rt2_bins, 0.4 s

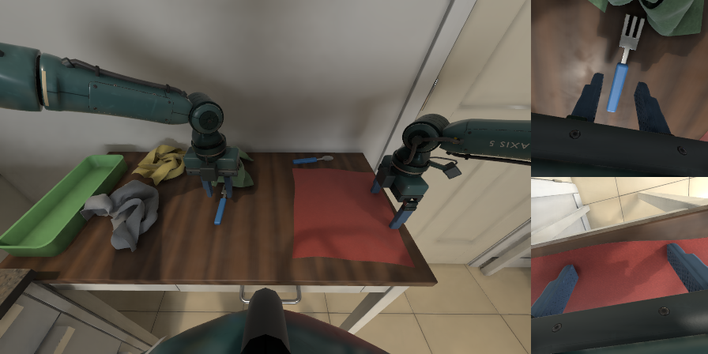R 464 -306 865, -1 0 -100, -100 0 1, 107. L 479 115 900, 1 0 -100, -4 -100 0, 38. Base. Head 0 42. Camera 113 0 1278, 74 0 -67, 0 -100 0

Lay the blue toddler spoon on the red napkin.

0 143 142 151 128 128 128 23 126 126 122 128 128 128 166 128 128 128 128 128
